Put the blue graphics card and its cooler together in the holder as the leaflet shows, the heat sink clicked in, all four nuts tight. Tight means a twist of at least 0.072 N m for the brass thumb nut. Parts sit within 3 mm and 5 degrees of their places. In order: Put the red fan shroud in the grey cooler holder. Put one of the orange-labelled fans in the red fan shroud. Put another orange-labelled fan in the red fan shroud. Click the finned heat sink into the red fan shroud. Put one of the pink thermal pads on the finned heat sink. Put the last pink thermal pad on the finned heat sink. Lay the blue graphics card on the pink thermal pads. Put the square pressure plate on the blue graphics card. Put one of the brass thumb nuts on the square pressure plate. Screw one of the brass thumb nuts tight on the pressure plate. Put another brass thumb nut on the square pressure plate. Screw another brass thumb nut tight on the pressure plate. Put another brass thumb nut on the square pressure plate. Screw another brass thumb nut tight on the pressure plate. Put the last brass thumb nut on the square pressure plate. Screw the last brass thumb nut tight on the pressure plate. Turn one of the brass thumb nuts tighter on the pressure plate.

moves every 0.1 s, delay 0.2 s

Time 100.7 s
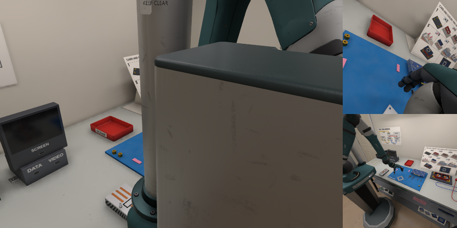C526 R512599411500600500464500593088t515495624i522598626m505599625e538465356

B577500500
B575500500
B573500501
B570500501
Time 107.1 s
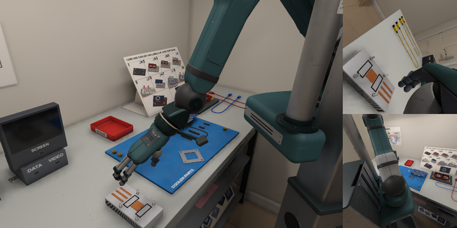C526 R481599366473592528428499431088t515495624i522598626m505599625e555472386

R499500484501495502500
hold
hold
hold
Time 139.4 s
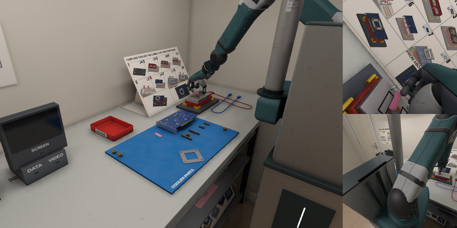C526 R536602526511598514420501560018t517524606i517570607m506544568e590480462

R500501500
R500503500
R500506500501500501500
R499509500
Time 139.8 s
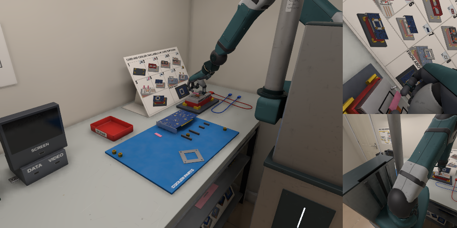C526 R536602526511598514420501560018t517524606i517570607m506544568e590480462

R500510500
R500508499
R499504499
R499502499
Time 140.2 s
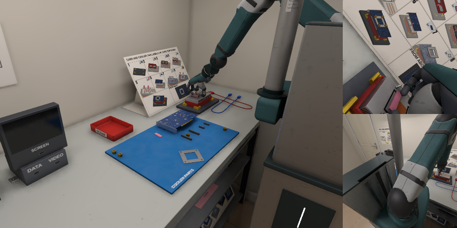C526 R535606526511598515420500560018t517524606i517570607m506544568e589483463

hold
hold
Rt499501500i500499500
Rt500501500i500500501
Rt500498500i500502500
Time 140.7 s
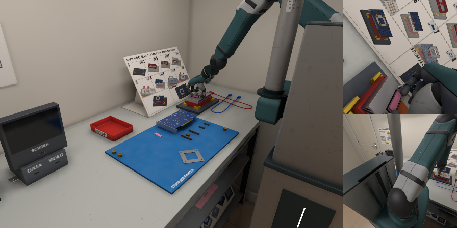C526 R535606526510598515420499560018t517524607i517569607m506544568e588483463

Rt500496501i500504500
Rt500496500
hold
hold
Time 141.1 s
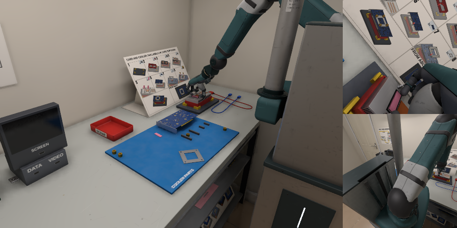C526 R535606526510598515420499560020t517522607i517571607m506544568e588483463

Rt500498500
Rt500499500m500500502
Rm500500504
Rt500501500m500500504
Rm500500504
hold
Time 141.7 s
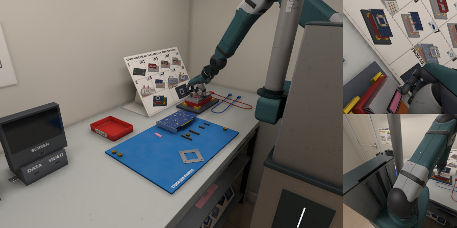C526 R535607526510598515420499560024t517519607i517573607m506544570e588483464

R501497500t499497500i499504500
R502492502
R502485503500501500500
R501477502
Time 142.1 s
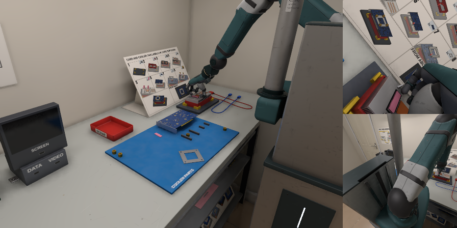C526 R535606526511598515420499560026t516519607i517575607m506544574e588483463

R501474500t500499500
R500476500
R500483500
R500492500
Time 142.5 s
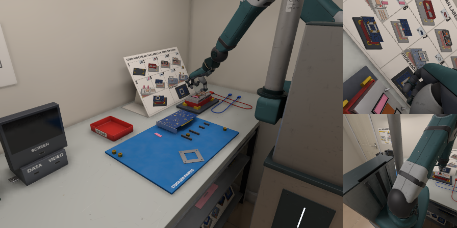C526 R536597526510598515420499560029t516517607i516577607m506544574e591478461

hold
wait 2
B498500500
B493500500
B484500500
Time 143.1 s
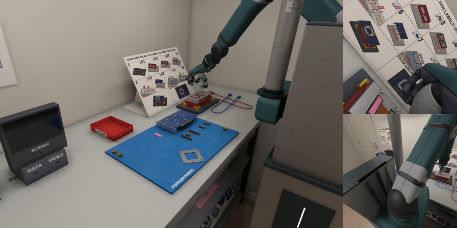C526 R536594526510598515420499560029t516517607i516577607m506544574e593476459

B474500500
B465500501
B458500501
B451500501
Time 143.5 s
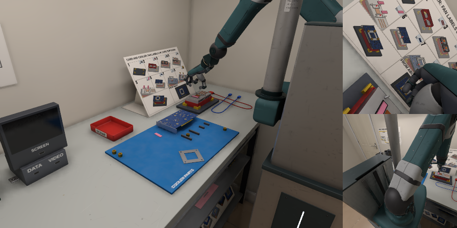C526 R532594522510598515420499560029t516517607i516577607m506544574e589476454

B444500500
B439500501
B434500501
B430500501
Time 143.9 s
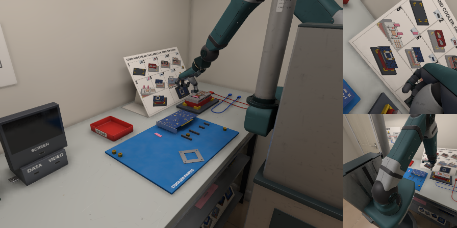C526 R520594506510598515420499560029t516517607i516577607m506544574e577476438

B428500501
B427500501
B426500501
B427500501
